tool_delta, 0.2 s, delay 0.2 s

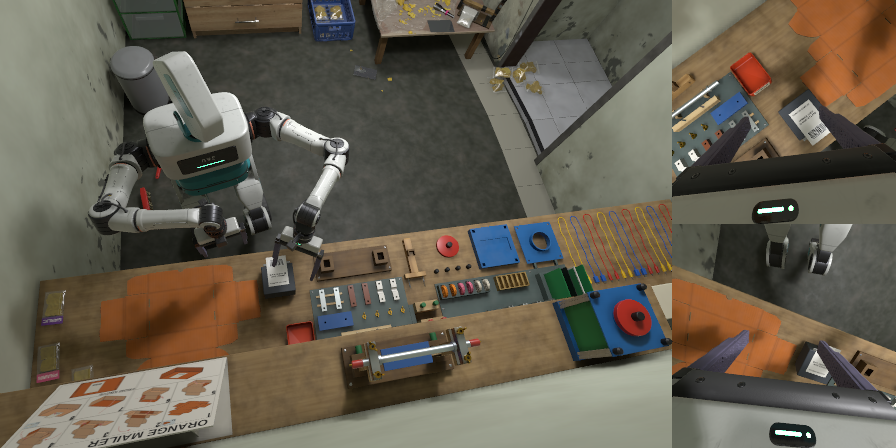R -245 1343 451, 0 100 0, 93 0 38, 128. L -6 1350 378, -15 90 -41, -94 0 33, 128. Base. Camera 2326, 10 92 38, 99 -10 0

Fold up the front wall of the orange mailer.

R500501500500500500500 L499499500500500500500 B458504392
